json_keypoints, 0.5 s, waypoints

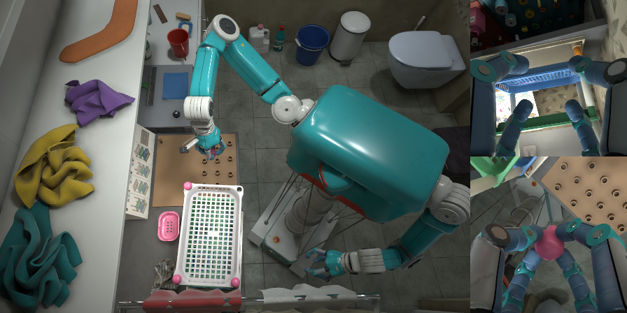R 287 -400 410, 5 19 -98, -82 -55 -15, 20, tips 0 -16 122, 17 0 122, 0 18 123, -16 0 122. L 353 79 200, 37 -53 -76, 46 82 -34, 50, tips 0 32 123, 32 0 123, 0 -32 123, -32 0 123. Base. Camera 601 -96 1316, -35 -24 -91, -59 81 1
{"right": {"points": [281.7, -422.9, 527.9, 304.0, -388.8, 413.3, 271.0, -411.0, 407.3], "thumb": [0.0, -15.9, 122.3], "index": [17.4, 0.0, 122.4], "middle": [0.0, 17.6, 122.7], "ring": [-16.1, 0.0, 122.5]}, "left": {"points": [308.6, 142.7, 291.2, 369.6, 108.1, 187.7, 337.3, 50.7, 211.6], "thumb": [0.0, 31.9, 123.3], "index": [31.9, 0.0, 123.4], "middle": [0.0, -31.6, 123.0], "ring": [-32.0, 0.0, 123.2]}, "base": [0.0, 0.0, 0.000]}

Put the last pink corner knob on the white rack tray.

{"right": {"points": [305.6, -310.9, 546.5, 333.1, -287.6, 431.4, 308.6, -293.4, 427.2], "thumb": [0.0, -5.2, 117.0], "index": [2.5, 0.0, 115.2], "middle": [0.0, 1.6, 114.3], "ring": [-0.5, 0.0, 114.6]}, "left": {"points": [309.0, 142.7, 291.0, 370.1, 108.3, 187.4, 337.6, 50.5, 211.4], "thumb": [0.0, 31.7, 123.2], "index": [32.1, 0.0, 123.5], "middle": [0.0, -32.4, 122.9], "ring": [-31.5, 0.0, 123.2]}, "base": [0.1, -0.2, 0.000]}
